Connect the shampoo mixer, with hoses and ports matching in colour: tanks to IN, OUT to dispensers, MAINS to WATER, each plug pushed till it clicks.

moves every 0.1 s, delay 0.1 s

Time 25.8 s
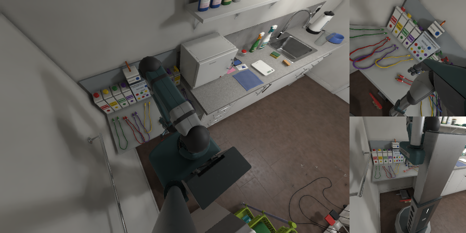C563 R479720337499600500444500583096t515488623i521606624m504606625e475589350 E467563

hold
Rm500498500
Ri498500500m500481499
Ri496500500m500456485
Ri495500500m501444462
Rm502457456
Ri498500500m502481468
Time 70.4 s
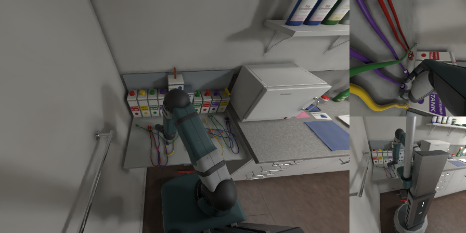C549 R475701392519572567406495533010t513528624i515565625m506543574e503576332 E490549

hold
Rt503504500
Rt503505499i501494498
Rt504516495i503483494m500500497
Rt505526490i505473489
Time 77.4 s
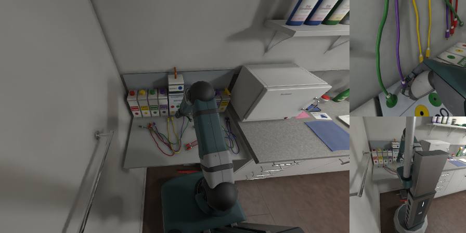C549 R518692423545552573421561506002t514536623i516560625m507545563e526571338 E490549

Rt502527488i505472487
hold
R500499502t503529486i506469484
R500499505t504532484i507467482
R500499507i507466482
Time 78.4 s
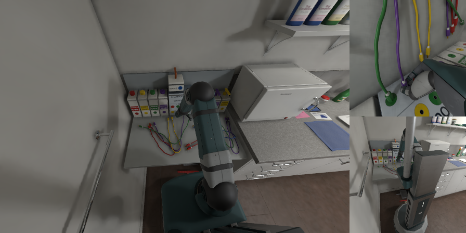C549 R518692425545552572421561505001t515536623i516560625m507545563e526572339 E490549

R501497514t505532484
R502497512
R502497510
R501499506502500500500
R500500501
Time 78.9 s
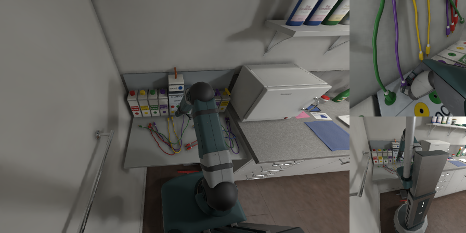C549 R519691426545553572421561505001t516536623i516560625m507545563e526573339 E490549

R499500501
R500500502501500500500
R500500502
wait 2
R500500501t502518493i503482493
R500500500t501500500i500499500
Rt500498500i500502500
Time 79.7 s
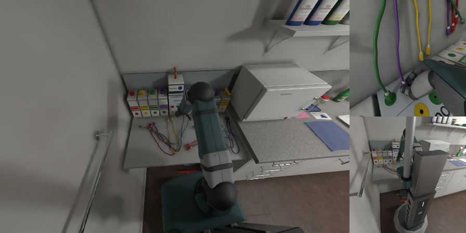C549 R518692425545552573421561506002t515536623i516560625m507545563e526572338 E490549

R499499499t500496500i500504500
R492496496500500501500t500497500i500504500
R482492491500500503500i500503500
R470488487499506510500i499500500
R461487485498513517500t500497500m500499503
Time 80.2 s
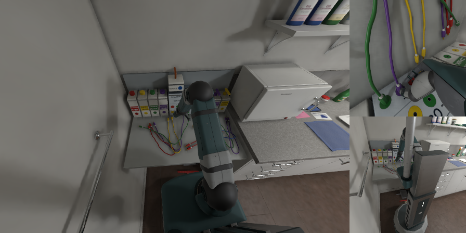C549 R511689422544555571417556508009t515531624i516565625m507545563e523569336 E490549

R459490486497518521500i499500500m500499506
R462492488497520523500i500501500m500498505
R465494489496521523500t501498501m500500507
R466494489496521523500i500501500
R468494490495521523500m500501505
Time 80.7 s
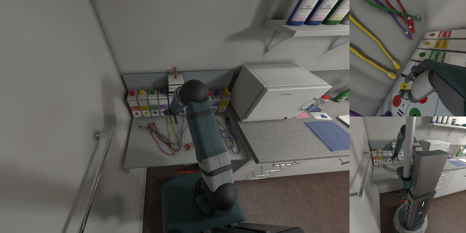C549 R494686415541574554409525533011t515528624i515566625m507543570e517566332 E490549

R469495491495521524500
R470496491495521524500
R472497491494520523500
R473497491493520523500
R473497491493520524500
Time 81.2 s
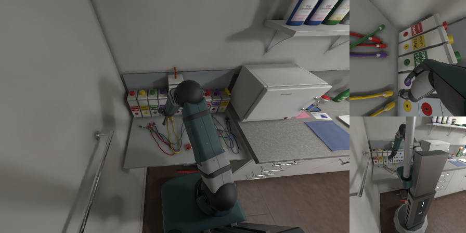C549 R479684410522592533423495564012t515527625i515566625m507544574e513565329 E490549

R473498491493520524500
R473499491493519524500
R474499491492519524500
R474500491491519524500
R474500491491518524500
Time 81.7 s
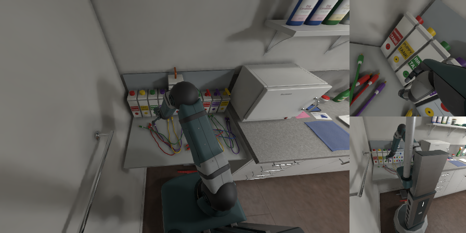C549 R464683405489598518457480588012t515527625i515566625m507544574e509565327 E490549

R474501490491518524500
R474502490491517525500
R473502490490517525500
R471504489489516524500
R471505489489514523500
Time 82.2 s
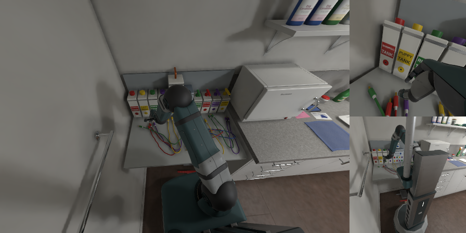C549 R449684399453587510494486599012t515527625i515566625m507544574e504568327 E490549

R474507491492509517500
R481507493496505510500
R490504496498501504500
R497502498
R499500500500500500500
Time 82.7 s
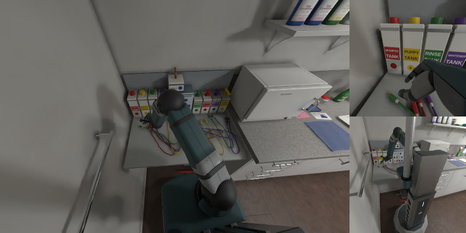C549 R439686395436577508508497600012t515527625i515566625m507544574e498573327 E490549

hold
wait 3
R499501499
R496503498500500501500
R494506497
R492510497500499502500
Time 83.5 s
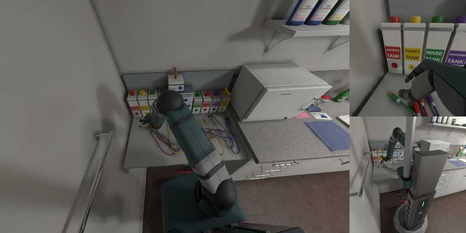C549 R437687395436576507508497600012t515527625i515566625m507544574e497573327 E490549

R490513497500499502500
R489516496500499502500
R490517496
R491520497500499501500
R493522497500499500500
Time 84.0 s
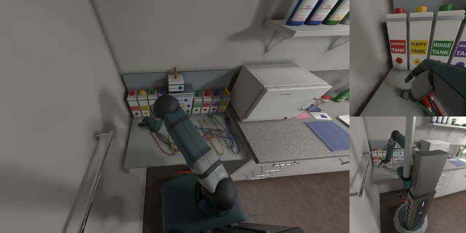C549 R432695393433574506506497600012t515527625i515566625m507544574e493580328 E490549

R496518498
R499511499
R500505500
Rt498499500
hold
